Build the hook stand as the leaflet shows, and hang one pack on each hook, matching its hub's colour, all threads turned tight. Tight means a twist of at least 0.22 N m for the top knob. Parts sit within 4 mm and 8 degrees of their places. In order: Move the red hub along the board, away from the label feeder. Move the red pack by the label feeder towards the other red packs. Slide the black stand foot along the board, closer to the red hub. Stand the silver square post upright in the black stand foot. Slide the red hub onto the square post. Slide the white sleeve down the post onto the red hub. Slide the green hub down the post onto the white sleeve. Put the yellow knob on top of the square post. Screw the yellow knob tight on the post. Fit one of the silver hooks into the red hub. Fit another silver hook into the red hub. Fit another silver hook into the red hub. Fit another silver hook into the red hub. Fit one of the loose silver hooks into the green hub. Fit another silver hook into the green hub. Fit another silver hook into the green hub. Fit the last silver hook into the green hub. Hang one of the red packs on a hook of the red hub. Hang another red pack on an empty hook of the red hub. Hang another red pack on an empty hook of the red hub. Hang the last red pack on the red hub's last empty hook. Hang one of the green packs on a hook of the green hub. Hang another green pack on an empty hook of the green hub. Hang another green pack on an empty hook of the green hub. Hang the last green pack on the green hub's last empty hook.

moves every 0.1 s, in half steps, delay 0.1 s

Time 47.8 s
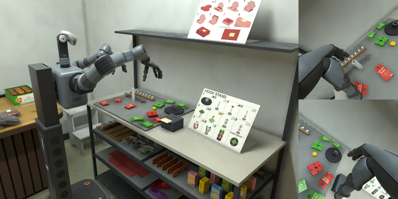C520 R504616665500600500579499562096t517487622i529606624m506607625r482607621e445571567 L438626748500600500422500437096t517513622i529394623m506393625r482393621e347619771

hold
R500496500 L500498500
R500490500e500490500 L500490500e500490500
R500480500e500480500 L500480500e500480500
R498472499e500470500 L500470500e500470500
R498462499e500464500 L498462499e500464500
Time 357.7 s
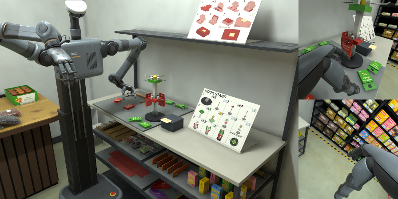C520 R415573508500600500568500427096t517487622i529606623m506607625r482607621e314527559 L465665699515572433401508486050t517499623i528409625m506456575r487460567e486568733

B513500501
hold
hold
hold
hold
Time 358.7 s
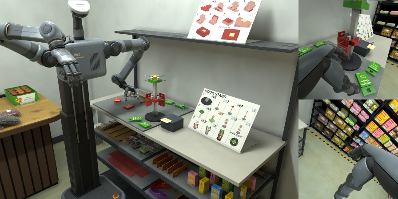C520 R419573505500600500568500427096t517487622i529606623m506607625r482607621e316527557 L466667700508575435400506494050t517499623i528408625m506456575r487460567e487566732

L473524577533544509500
L482524578539548504500
L488526580540548497500
L487532578535546493500
L483544567529542491500
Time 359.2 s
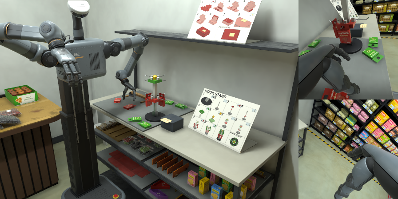C520 R419573505500600500568499427096t517487622i529606623m506607625r482607621e316528557 L459674722484592464406498535050t517499623i528408625m506456575r487460567e486561732

L482550551522536491500
L487542530515524494500
L496530512508514496500
L500516500
hold
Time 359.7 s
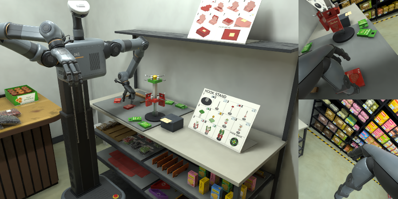C520 R418573506501600499568499427096t517487622i529606623m506607625r482607621e316528557 L456685732483597482417496556050t517499623i528408625m506456575r487460567e486569733

hold
hold
hold
hold
L496516502t500495500i500505500
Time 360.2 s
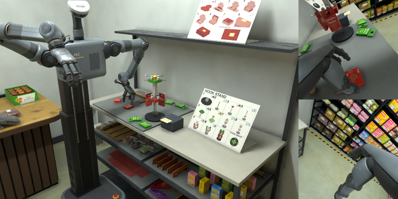C520 R418573506501600500568499427096t517487622i529606623m506607625r482607621e316528557 L456685732483597482417496556050t517499623i528408625m506456575r487460567e486569733

L495530504
L493538502t500495500i500505500
L495538504503500500500t500495500i500505500
L497534500t500496500i500505500
L498526499t500496500i500505500
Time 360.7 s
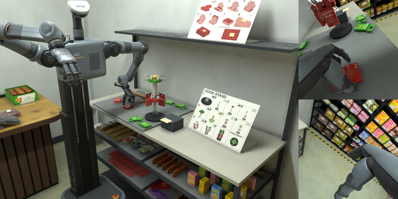C520 R418573506500600500568499427096t517487622i529606623m506607625r482607621e316528557 L455694733484597483417496556041t517493624i527415625m506456575r487460567e485578733

L500514500t500497500i500505500
Lt500497500i500505500
Lt500497500
Lt500497500i500505500
Lt500501500i500501500
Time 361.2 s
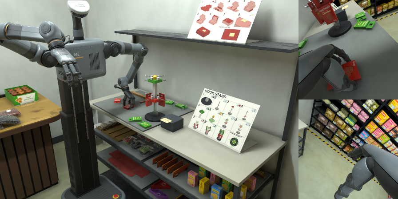C520 R418573505501600500568499427096t517487622i529606623m506607625r482607621e316528557 L455696733484597483417497556035t517489624i527419625m506456575r487460567e484579733

Lt500497500i500505500r500500499
L499500502t500493500i499509499m500500497r500500497
L499486502t500490500i499511499
L499470502m500500497r500500497
L500458500t501489499i499511499m500500497r500500497
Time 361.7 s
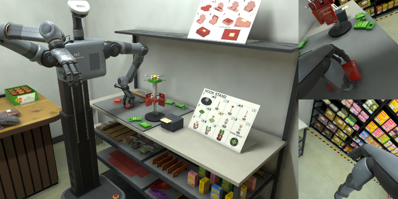C520 R418573506500600500568499427096t517487622i529606623m506607625r482607621e316528557 L455693733484597483417496556033t516488624i526421625m506456572r487460564e485576733

L501450498499498502500t502489499m500500497r500500497
L503434492501488508500m500500497r500500497
L508418483502474517500m500500497r500500497
L512418474504458528500
L514428471506448539500m500500497r500499497
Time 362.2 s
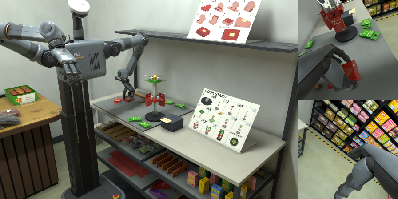C520 R418573506500600499568499427096t517487622i529606623m506607625r482607621e316527557 L456675730475595482409484539032t516487624i526421625m506456567r487459559e485553731

L514440468505444544500
L514448468504444545500
L513456470500446547500m500499498r500499499
L513464472498448546500
L513470475497448548500e516466452
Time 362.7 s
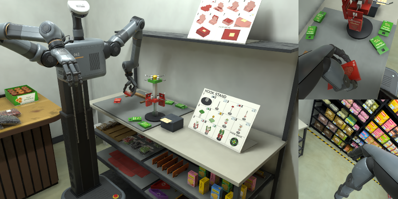C520 R418573506500600499568499427096t517487622i529606623m506607625r482607621e316527557 L458661720451580464416446493033t516487624i526421625m506455564r487458557e479528723

L512474477496446549500e540486440
L509478474493446550500e543500442
L508482469490446550500
L507484470490446550500
L505486474490448550500
